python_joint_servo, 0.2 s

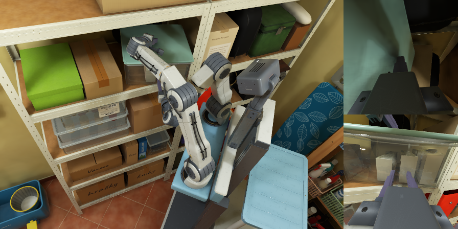R joints -54 15 132 -70 102 149, 584 -147 1460, 51 -86 0, -86 -51 0, 33. L joints -30 26 66 61 64 11, 680 -264 1579, -1 -90 -44, -3 -44 90, 0. Torso joints 976. Camera 337 714 2330, 12 -61 -79, -93 -34 12
right.servo_j([-0.937, 0.257, 2.311, -1.228, 1.784, 2.602])
right.gripper.move(0.033)
left.servo_j([-0.520, 0.448, 1.146, 1.070, 1.109, 0.197])
left.gripper.move(0.000)
torso.move(0.976)

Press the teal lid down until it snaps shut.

right.servo_j([-0.945, 0.253, 2.308, -1.223, 1.789, 2.596])
left.servo_j([-0.530, 0.472, 1.080, 0.999, 1.143, 0.278])
torso.move(0.975)
